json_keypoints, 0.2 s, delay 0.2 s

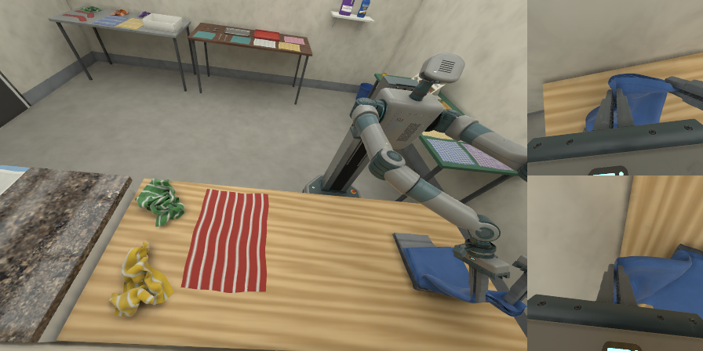R 912 28 1042, 64 25 -72, -75 1 -66, 6. L 914 156 1042, 53 -18 -83, -11 -98 15, 7. Base. Camera 1051 -793 1752, -63 5 -77, -5 99 11
{"right": {"points": [834.8, -2.5, 1128.9, 921.6, 28.0, 1050.7, 901.8, 28.2, 1033.2]}, "left": {"points": [850.8, 177.3, 1141.7, 912.4, 142.3, 1043.9, 915.3, 169.1, 1040.0]}, "base": [0.0, 0.0, 0.000]}

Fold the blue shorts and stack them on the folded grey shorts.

{"right": {"points": [844.1, -2.8, 1121.4, 931.5, 27.5, 1044.0, 912.9, 27.7, 1027.1]}, "left": {"points": [860.2, 176.4, 1134.6, 922.6, 141.3, 1037.3, 925.6, 168.7, 1033.3]}, "base": [0.0, 0.1, 0.000]}
